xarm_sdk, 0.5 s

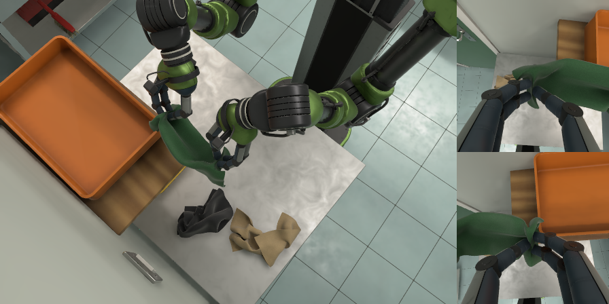R 563 -123 1300, 47 0 -88, 0 -100 0, 0, tips 0 -12 143, 12 7 144, -12 2 145. L 562 37 1300, 46 0 -89, 0 -100 0, 0, tips 0 8 146, 12 -10 147, -12 -9 147. Base. Camera 729 210 2141, -21 -19 -96, -66 75 0
right.set_servo_cartesian([562.8, -122.9, 1300.3, -179.8, -27.8, 0.2])
right.set_gripper_position(0)
right.move_thumb(0.0, -12.3, 143.5)
right.move_index(11.5, 6.7, 143.9)
right.move_middle(-11.5, 1.5, 145.5)
left.set_servo_cartesian([562.2, 37.1, 1300.1, -180.0, -27.7, 0.2])
left.set_gripper_position(2)
left.move_thumb(0.0, 7.7, 145.9)
left.move_index(11.5, -10.2, 146.6)
left.move_middle(-11.5, -9.2, 146.7)
base.move(0.0, 0.0, 0.0)

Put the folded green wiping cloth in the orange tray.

right.set_servo_cartesian([624.6, -221.1, 1311.0, -179.9, -32.6, -0.1])
right.move_thumb(0.0, 8.9, 132.2)
right.move_index(11.5, -5.9, 137.6)
right.move_middle(-11.5, -15.3, 136.0)
left.set_servo_cartesian([624.6, -61.1, 1311.4, -180.0, -32.7, 0.2])
left.set_gripper_position(0)
left.move_thumb(0.0, -19.4, 129.6)
left.move_index(11.5, 10.5, 136.1)
left.move_middle(-11.5, 11.6, 136.2)
base.move(0.1, 0.0, 0.0)
